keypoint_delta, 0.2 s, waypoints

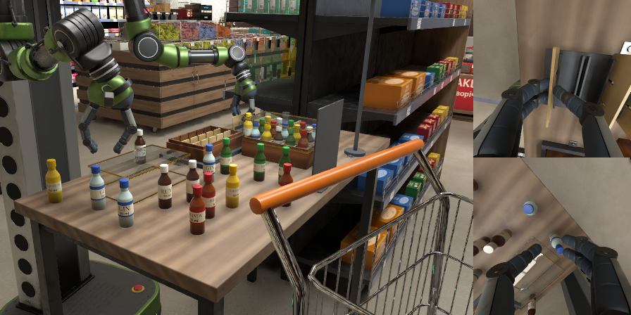R -273 279 877, -15 99 -5, -94 -16 -30, 32, tips 0 -25 146, 12 24 147, -12 24 147. L 31 392 1656, -10 99 7, 83 12 -54, 1, tips 0 9 146, 12 -9 147, -12 -10 147. Base. Camera 1283, 1 32 95, 100 -3 0

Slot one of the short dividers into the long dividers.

R500500500504501501496499499t500500500i500501500m500501500 L500495500496499503504500498t500497499i500503499m500504500 B500500500
